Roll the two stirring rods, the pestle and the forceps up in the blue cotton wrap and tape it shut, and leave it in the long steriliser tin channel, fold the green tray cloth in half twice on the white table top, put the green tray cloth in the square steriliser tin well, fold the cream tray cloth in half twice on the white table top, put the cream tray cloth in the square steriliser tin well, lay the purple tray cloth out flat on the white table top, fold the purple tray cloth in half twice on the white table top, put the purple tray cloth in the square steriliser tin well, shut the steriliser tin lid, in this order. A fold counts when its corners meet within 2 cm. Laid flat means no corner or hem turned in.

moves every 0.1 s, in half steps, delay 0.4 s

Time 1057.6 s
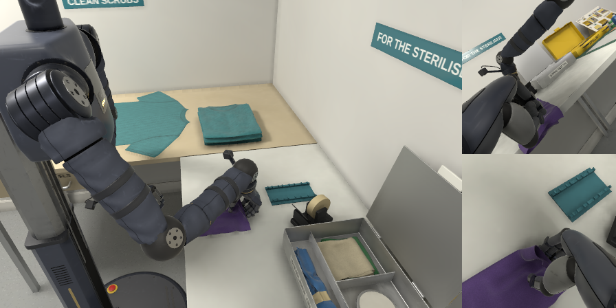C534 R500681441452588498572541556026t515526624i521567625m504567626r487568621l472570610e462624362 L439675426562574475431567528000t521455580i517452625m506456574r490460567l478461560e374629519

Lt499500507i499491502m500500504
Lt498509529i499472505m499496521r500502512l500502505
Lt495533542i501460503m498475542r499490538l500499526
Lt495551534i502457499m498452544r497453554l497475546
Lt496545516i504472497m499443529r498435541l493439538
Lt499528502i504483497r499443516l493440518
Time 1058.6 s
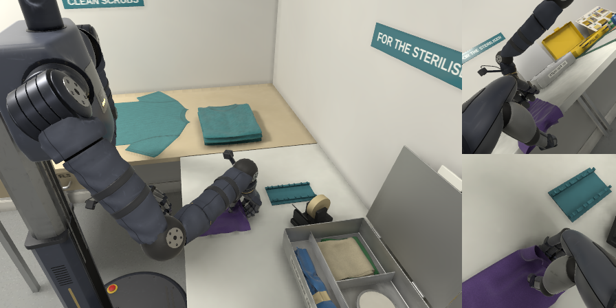C534 R500681441452588498572541556026t515526624i521567625m504567626r487568621l472570610e462624362 L439675426562575475431567528086t515504625i519401626m504405626r488410624l473423610e374629519

Ll500498499
Ll500499499
Ll500499499
Ll500499500
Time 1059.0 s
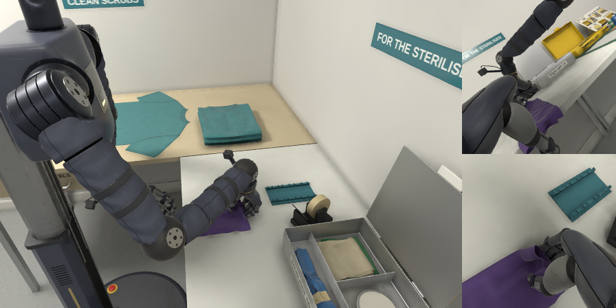C534 R500681441452588498572541556026t515526624i521567625m504567626r487568621l472570610e462624362 L439675426562575475431567528096t516512623i521398625m504394625r488394622l472397603e374629519

Ll500501501
hold
Ll500499500
hold
hold
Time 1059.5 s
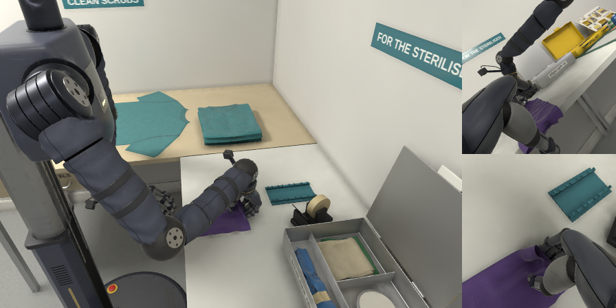C534 R500681441452588498572541556026t515526624i521567625m504567626r487568621l472570610e462624362 L439675426562575475431567528096t516512623i521398625m504394625r488393622l472396602e374629519

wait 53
L502504498498496496500t499490501i500503500m500506500r500505500l500504502
L503510494497494494500t499483501i500510500m500513500r500512500l500510505
L505514491499492492500m500513500r500512500l500510505
L505516491499490492500t500487500i500506499m500512500r500512500l500511503
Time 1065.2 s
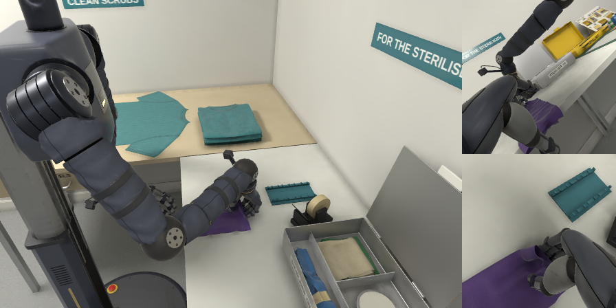C534 R500681441452588498572541556026t515526624i521567625m504567626r487568621l472570610e462624362 L439675426562575475431567528096t516512623i521398625m504394625r488393622l472397603e374629519

L505516491497490492500t500493500i500508499m500512500r500512500l500511502
L505516491497490492500t500492500i500511500m500512500r500512500l500507501
L505516491497490492500t500494500i500511500m500505500r500505500l500505500
L507516491499490492500i500505500m500505500r500505500
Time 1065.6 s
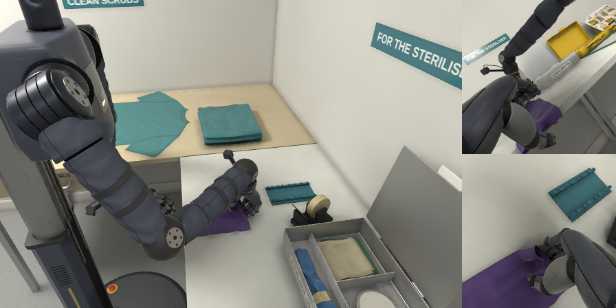C534 R500681441452588498572541556026t515526624i521567625m504567626r487568621l472570610e462624362 L440677425567571477433570523074t515496624i521408626m504406625r488405622l472407608e374631516

L507516491499490492500t500499500i500500499m500501500
L505516491497490492500t500495500i500502500m500503500
L505516491497490492500t500499500i500501500m499500500
L505516491499490492500t500495500i500504500m500502500
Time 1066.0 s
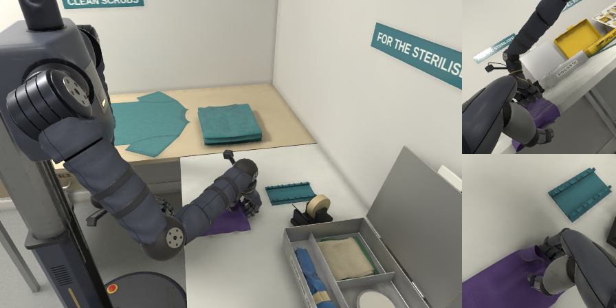C534 R500681441452588498572541556026t515526624i521567625m504567626r487568621l472570610e462624362 L441681423572566481436575517054t515487624i521419626m504418625r488417622l472417609e375633509

L507514491499490492500t500502500i500501500m500501500
L509510493499492494500
L512508495499492494500i500499500
L512506497499492494500t500501500i500499500
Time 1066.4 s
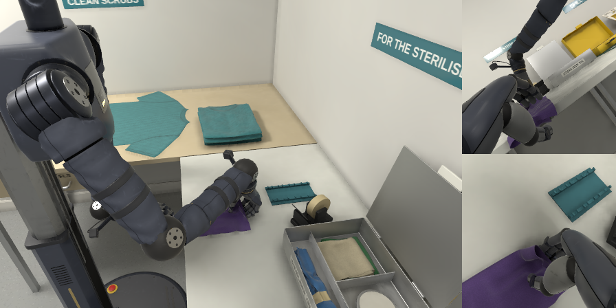C534 R500681441452588498572541556026t515526624i521567625m504567626r487568621l472570610e462624362 L443684421578561486440579511049t515484624i521421625m504420625r488420622l472418609e376636501

L512504497500494496500
L512502497500494496500
L512504497499492494500
L512504497499492494500
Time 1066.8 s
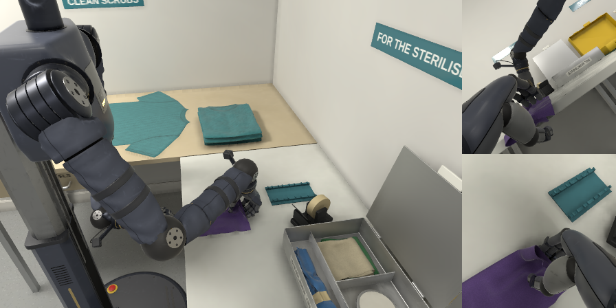C534 R500681441452588498572541556026t515526624i521567625m504567626r487568621l472570610e462624362 L445686420582557491443582506050t515486624i521421625m504421625r488420622l472418609e377637494

L512504497500494496500
L514502497500494496500
L512504499502494496500
L510504499502494496500
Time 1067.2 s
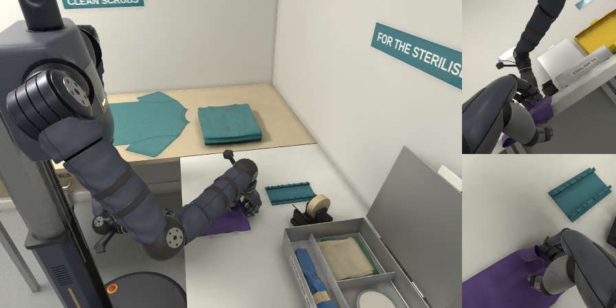C534 R500681441452588498572541556026t515526624i521567625m504567626r487568621l472570610e462624362 L448687419584554495447584503050t515486624i521421625m504421625r488420622l472418609e379638488

L506502499500496498500
hold
hold
L498500500
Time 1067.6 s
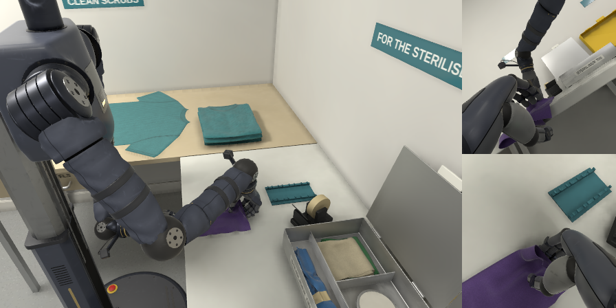C534 R500681441452588498572541556026t515526624i521567625m504567626r487568621l472570610e462624362 L451688419586551499449586501050t515486624i521421625m504421625r488420622l472418609e380638483

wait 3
L508500499
L516500500
L520500500
L518500498
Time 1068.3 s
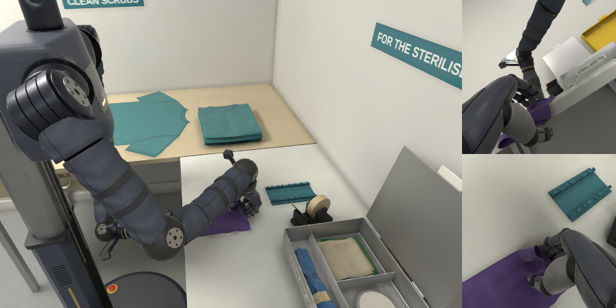C534 R500681441452588498572541556026t515526624i521567625m504567626r487568621l472570610e462624362 L451688419586550500450586500050t515486624i521421625m504421625r488420622l472418609e381638482

L516498498
L514498501
L514500503
L514500501
